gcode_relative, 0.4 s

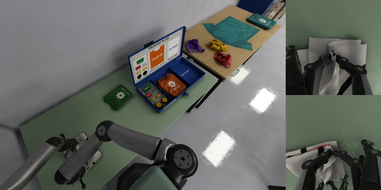R 417 195 31, 18 6 -98, -1 100 6, 0, tips 0 -11 144, 23 78 145, 0 6 144, -23 78 145. L 607 150 22, 21 -3 -98, -1 -100 3, 2, tips 0 12 143, 23 -95 135, 0 -7 143, -23 -94 137. Base. Camera 153 -86 1053, 38 -36 -85, -66 -75 3

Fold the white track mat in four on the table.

T2 G91 G1 X-0.3 Y-2.4 Z0.1 A0.0 B0.0 C0.0 S0.0
T2 M100 (thumb) 0.0 -1.2 -0.1
T2 M100 (index) 0.0 5.8 3.6
T2 M100 (middle) 0.0 1.2 -0.5
T2 M100 (ring) 0.0 4.9 2.9
